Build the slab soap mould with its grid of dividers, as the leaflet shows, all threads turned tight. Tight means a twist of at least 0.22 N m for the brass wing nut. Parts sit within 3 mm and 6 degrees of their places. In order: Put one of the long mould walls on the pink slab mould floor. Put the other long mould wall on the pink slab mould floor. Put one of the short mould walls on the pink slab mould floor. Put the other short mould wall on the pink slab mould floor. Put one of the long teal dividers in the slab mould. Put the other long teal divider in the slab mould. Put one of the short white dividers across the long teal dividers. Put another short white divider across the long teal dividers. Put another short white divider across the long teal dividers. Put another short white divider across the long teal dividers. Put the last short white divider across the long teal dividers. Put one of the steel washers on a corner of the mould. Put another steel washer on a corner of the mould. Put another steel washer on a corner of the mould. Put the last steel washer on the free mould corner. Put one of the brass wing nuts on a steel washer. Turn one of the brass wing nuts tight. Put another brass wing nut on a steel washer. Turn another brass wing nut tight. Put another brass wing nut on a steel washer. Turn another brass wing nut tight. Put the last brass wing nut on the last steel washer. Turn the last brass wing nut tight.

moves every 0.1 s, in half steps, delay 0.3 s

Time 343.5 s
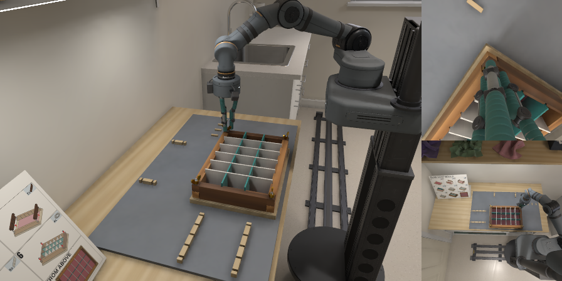C531 R513643523500600500567500574016e565543535

R495502497502616499500e501520496
R494502500502616499500
R494502500501618502500
R494502500501618502500
R494502502500610500511e502520499
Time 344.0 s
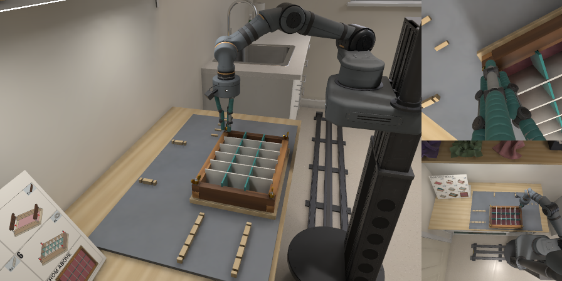C531 R513643522500600500597500475016e566548535

R496502501500568500500
R496502501500524500500
hold
R500496500
R500484500
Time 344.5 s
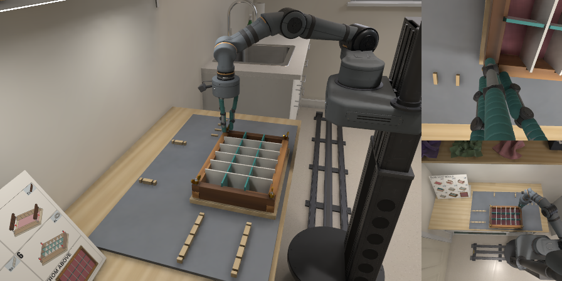C531 R512643522500600500554500416027e567551534

R500474500
R500472500
R500478500
R500488500
hold
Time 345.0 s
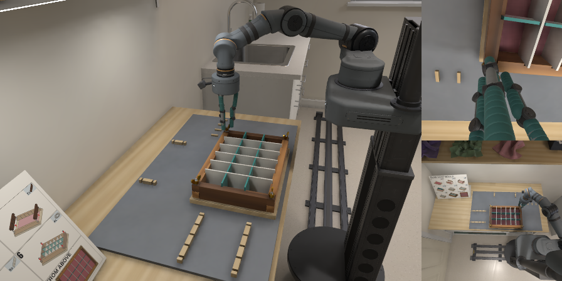C531 R512638522500600500555500416027e568548535

hold
hold
R506502476500490500473
R508502456500478500500
R507504465502472499500
R503508489500472500500
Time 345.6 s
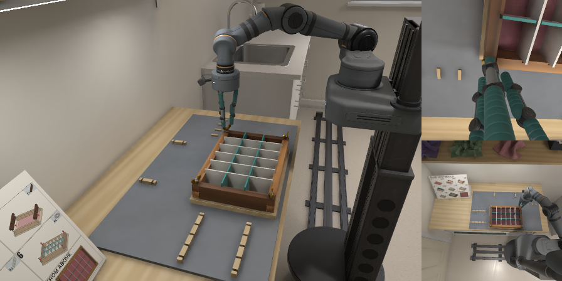C531 R512637522500600500555500417027e568547534

R500516500500472500500
R497520503500472500500
R480516504500472500500
R463508510500472500500
R463502525500472500500e471514515
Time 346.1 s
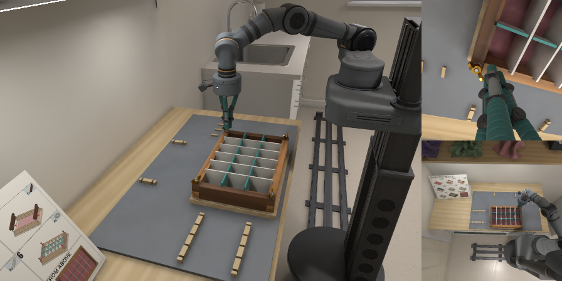C531 R513640516500600500575500433002e567547531

R474502539500474500500
R492500546501474502500
R508498550501472502500
R525498543500472500500
R539500528499474498500
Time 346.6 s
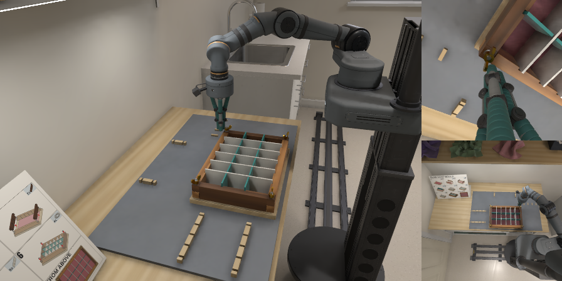C531 R506641522500600500589500455002e561550535

R545500506500474500500
R547500489500472500500
R540500472499472498500
R528502461499472498500
R508502454499472498500
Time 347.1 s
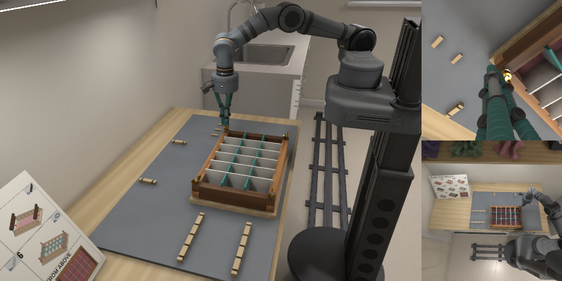C531 R514641529499600500598501479002e570544538

R489500455500474500500e481494478
R472500460500472500500e470504482
R459500472500470500500e461512488
R452500493500468500500
R453500511500462500500
